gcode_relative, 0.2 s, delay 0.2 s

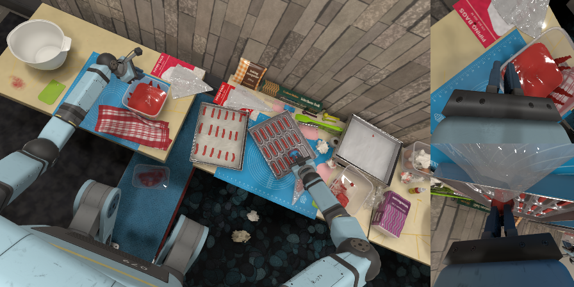R 695 -511 59, 67 26 -70, -66 64 -39, 10. L 751 280 100, 43 -44 -79, -72 -69 0, 11. Camera 244 -109 1164, 31 -3 -95, 36 -92 15

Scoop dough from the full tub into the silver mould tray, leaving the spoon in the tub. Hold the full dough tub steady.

T1 G91 G1 X3.3 Y4.2 Z1.8 A0.0 B0.0 C0.0 S7.9
T2 G91 G1 X0.0 Y0.0 Z0.0 A0.0 B0.0 C0.0 S9.9
